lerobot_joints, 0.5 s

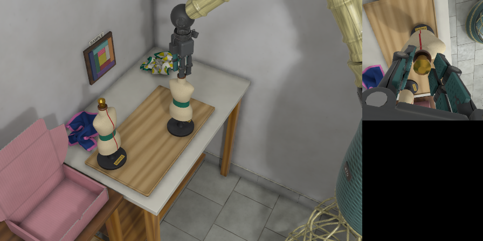R joints 151 22 -9 99 -19 -49 -40, 719 -478 343, 0 0 -100, -55 83 0, 35. Torso joints 713. Base. Camera 695 712 1276, 1 -70 -72, -100 -3 1
{"j1.pos": 150.5, "j2.pos": 21.9, "j3.pos": -9.0, "j4.pos": 98.8, "j5.pos": -19.2, "j6.pos": -49.3, "j7.pos": -39.8, "grip.pos": 31, "t1.pos": 713.4, "forward.pos": 0.0, "left.pos": 0.0, "turn_left.pos": 0.0}

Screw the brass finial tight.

{"j1.pos": 151.4, "j2.pos": 33.8, "j3.pos": 1.7, "j4.pos": 98.7, "j5.pos": -37.8, "j6.pos": -55.4, "j7.pos": -85.3, "grip.pos": 31, "t1.pos": 713.4, "forward.pos": 0.2, "left.pos": 0.0, "turn_left.pos": 0.0}
